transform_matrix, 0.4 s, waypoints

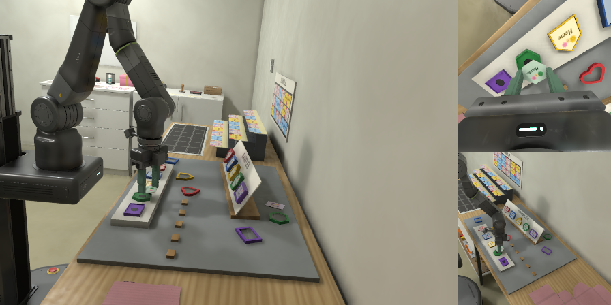R 405 -185 70, 1 0 -100, 50 87 1, 46. Base. Camera 597 -1148 487, 3 96 -29, 99 0 10
matrix: -0.866 0.501 0.007 0.405 0.501 0.866 0.003 -0.185 -0.004 0.005 -1.000 0.070; gripper: 0.046
base: 0.000 0.000 0.000

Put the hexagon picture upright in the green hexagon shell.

matrix: -0.866 0.500 0.002 0.389 0.500 0.866 0.001 -0.189 -0.001 0.001 -1.000 0.065; gripper: 0.042
